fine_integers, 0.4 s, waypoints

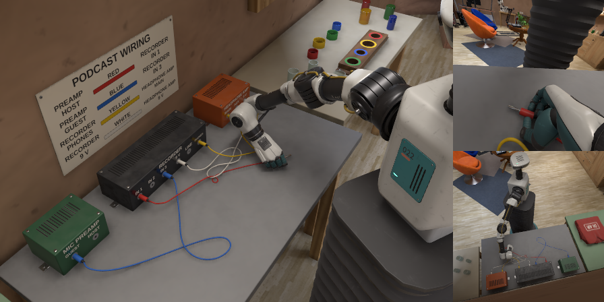R -14 -564 -3, -43 -2 -90, -5 100 0, 4, tips 17 32 107, 18 60 108, 7 43 75, -10 40 66, -21 39 59. Base. Camera 666 394 1106, -32 -66 -67, -90 44 0
-1370,-56382,-308,659,-26926,152,408,1741,3241,10668,1806,5973,10811,663,4324,7454,-967,4001,6572,-2106,3901,5916,0,0,0

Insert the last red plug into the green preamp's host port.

-1365,-56380,-325,673,-26907,214,0,1833,3921,10189,1926,5182,10336,664,4324,7154,-967,4001,6272,-2106,3901,5716,0,12,1
